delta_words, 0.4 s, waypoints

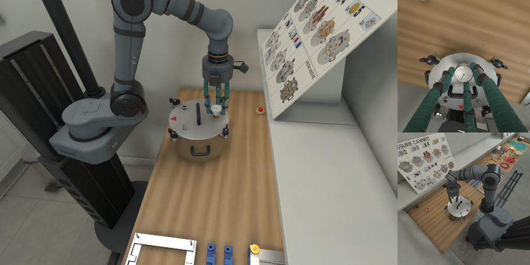R 47 530 644, 0 100 0, 74 0 -67, 48. Base. Camera 712, -3 72 70, 100 4 0

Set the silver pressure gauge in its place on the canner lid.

R tipnear 1 cw 38 close 4 B500500500
